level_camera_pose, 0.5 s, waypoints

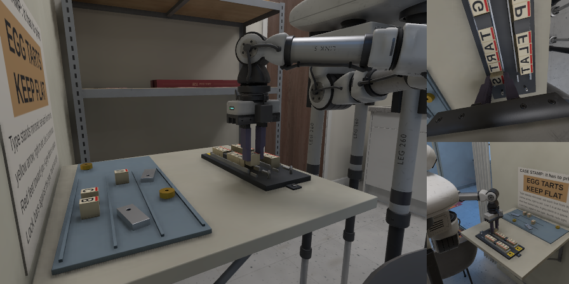R 87 140 555, 0 100 0, 88 0 47, 25. Base. Camera 194, 0 20 98, 100 2 0
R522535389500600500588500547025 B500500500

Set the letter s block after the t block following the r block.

R521539389499600500588501547015
